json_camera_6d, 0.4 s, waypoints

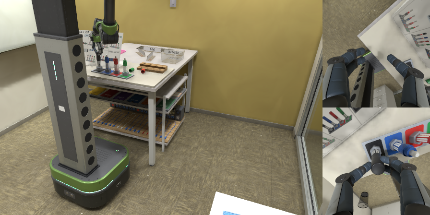R -495 -426 1996, 3 90 44, 76 27 -60, 19, tips 0 -17 143, 12 17 146, -12 20 146. L -765 -499 2019, -2 89 45, 90 -18 40, 50, tips 0 34 146, 12 -33 147, -12 -33 147. Base. Camera 1437, 2 -89 -45
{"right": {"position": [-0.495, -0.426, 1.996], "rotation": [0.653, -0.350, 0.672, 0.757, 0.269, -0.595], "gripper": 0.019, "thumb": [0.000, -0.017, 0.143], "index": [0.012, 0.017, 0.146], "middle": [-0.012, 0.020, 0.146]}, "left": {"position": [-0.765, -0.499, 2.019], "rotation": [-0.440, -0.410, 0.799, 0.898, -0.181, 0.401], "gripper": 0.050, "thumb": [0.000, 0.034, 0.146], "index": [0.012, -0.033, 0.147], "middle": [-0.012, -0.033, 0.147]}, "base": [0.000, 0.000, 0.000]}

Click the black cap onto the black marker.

{"right": {"position": [-0.495, -0.431, 1.994], "rotation": [0.652, -0.348, 0.674, 0.758, 0.267, -0.596], "gripper": 0.004, "thumb": [0.000, 0.011, 0.128], "index": [0.012, -0.007, 0.135], "middle": [-0.012, -0.004, 0.136]}, "left": {"position": [-0.765, -0.499, 2.019], "rotation": [-0.440, -0.410, 0.799, 0.898, -0.181, 0.401], "gripper": 0.050, "thumb": [0.000, 0.034, 0.145], "index": [0.012, -0.033, 0.147], "middle": [-0.012, -0.033, 0.147]}, "base": [0.000, -0.001, 0.000]}
